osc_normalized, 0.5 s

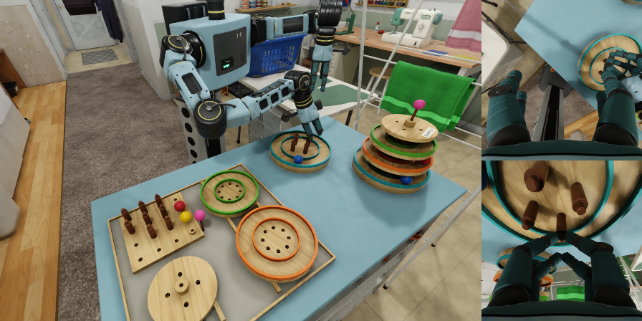R 496 -2 83, 31 27 -91, -66 75 0, 5, tips 18 -11 131, 19 11 130, -19 7 129, -19 -7 129. L 425 137 223, 0 0 -100, 41 -91 0, 112, tips 19 66 131, 19 -66 131, -19 -66 131, -19 66 131. Base. Camera 728 -740 555, -48 61 -63, 80 60 -3

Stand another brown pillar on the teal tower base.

[-0.004, -0.005, 0.026, 0.000, 0.000, 0.000, 1.00, 0.001, -0.014, 0.003, 0.000, 0.028, 0.009, 0.000, 0.021, 0.009, 0.000, -0.021, 0.009, 0.001, 0.000, 0.000, 0.000, 0.000, 0.000, -1.00, 0.000, 0.000, 0.000, 0.000, 0.000, 0.000, 0.000, 0.000, 0.000, 0.000, 0.000, 0.000, 0.000, 0.000, 0.000]
